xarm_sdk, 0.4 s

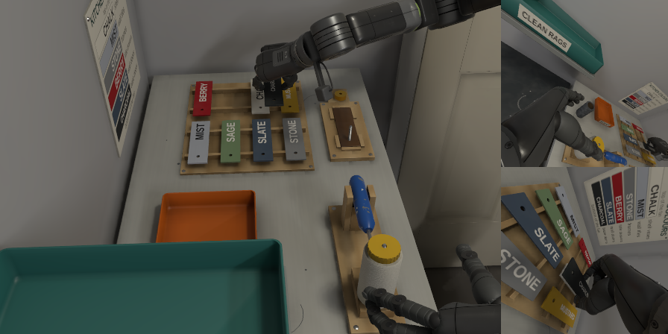R 399 -571 71, -20 -54 -81, 93 -36 1, 20, tips 15 22 125, 15 71 125, 6 43 64, -10 41 57, -21 40 52. L 510 78 233, -6 -94 -33, -98 0 19, 96, tips 15 12 123, 21 -106 124, 4 -106 125, -13 -107 122, -28 -104 102. Base. Camera 809 358 721, -27 -71 -66, -93 38 -3
right.set_servo_cartesian([398.7, -571.0, 70.9, 179.1, 35.4, 68.3])
right.set_gripper_position(181)
right.move_thumb(14.9, 22.1, 124.5)
right.move_index(14.8, 71.5, 125.5)
right.move_middle(6.2, 43.5, 64.4)
right.move_ring(-9.6, 40.7, 57.1)
right.move_little(-21.4, 40.2, 51.9)
left.set_servo_cartesian([510.5, 77.5, 232.5, 150.1, -67.3, -61.8])
left.set_gripper_position(850)
left.move_thumb(15.0, 12.0, 123.1)
left.move_index(21.1, -105.6, 124.2)
left.move_middle(4.0, -106.2, 125.3)
left.move_ring(-12.6, -106.9, 121.5)
left.move_little(-28.2, -104.4, 102.2)
base.move(0.0, 0.0, 0.0)

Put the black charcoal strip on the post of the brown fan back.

right.set_servo_cartesian([329.5, -496.4, 73.2, 179.2, 35.4, 68.3])
right.set_gripper_position(49)
right.move_thumb(16.2, 40.1, 120.5)
right.move_index(17.0, 53.9, 121.4)
right.move_middle(6.2, 44.5, 62.7)
right.move_ring(-10.2, 43.3, 55.6)
right.move_little(-21.7, 41.9, 50.3)
left.set_servo_cartesian([510.6, 77.3, 232.6, 150.0, -67.4, -61.6])
base.move(0.0, -0.1, 0.0)
